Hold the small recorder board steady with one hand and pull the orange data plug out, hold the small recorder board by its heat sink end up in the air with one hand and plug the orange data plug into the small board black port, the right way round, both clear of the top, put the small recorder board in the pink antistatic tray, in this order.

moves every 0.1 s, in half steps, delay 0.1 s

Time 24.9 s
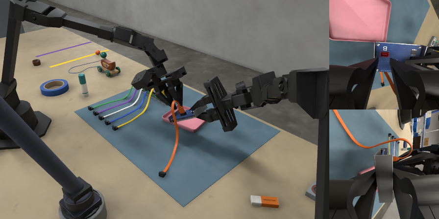C532 R516610427425547547468412536017 L505615431543586471570448451021

L495512482501502494500
L503512479499502496500
L506508484
L503510491
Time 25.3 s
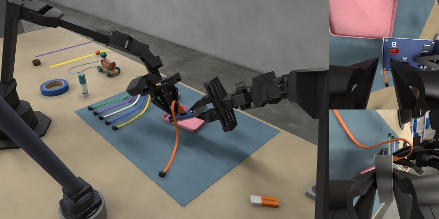C532 R516610427425547547468412536017 L502619429544585471569448450021

hold
L503496498
L503496498
L503496498500500500479
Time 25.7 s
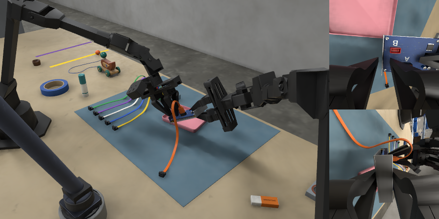C532 R516610427425547547468412536017 L503621428544585471569447450021

hold
hold
hold
hold
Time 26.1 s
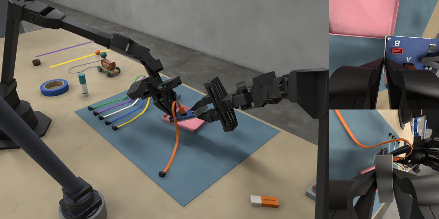C532 R517611427425547547468413536017 L502621429543585471570448450002

hold
L507486496499500496500
L508478497
L509472499498500494500
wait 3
R495472506507500503523
hold
hold
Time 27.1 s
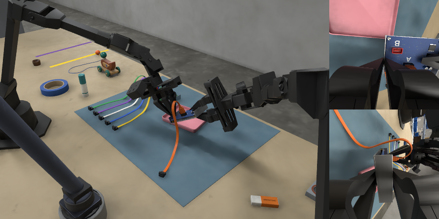C532 R516610427425547547468412536023 L502621429543585471569448450002

hold
hold
hold
R508466494 L505472504500498493500
R533452480506500498500 L498470508
